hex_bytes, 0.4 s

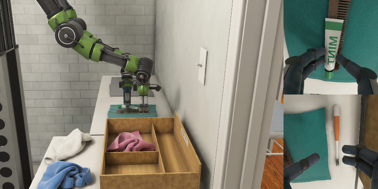R 11 524 1296, 0 100 0, 7 0 -100, 41, tips 0 -29 129, 12 29 131, -12 29 131. L -71 561 1459, 0 100 0, 7 0 -100, 20, tips 0 18 145, 12 -19 147, -12 -18 146. Base. Camera 602, 0 32 95, 100 -1 0

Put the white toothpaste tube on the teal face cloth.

800800800800800800AD68008008008008008008008008008067FF7F4800800800F58800800800800800800800800800800800800
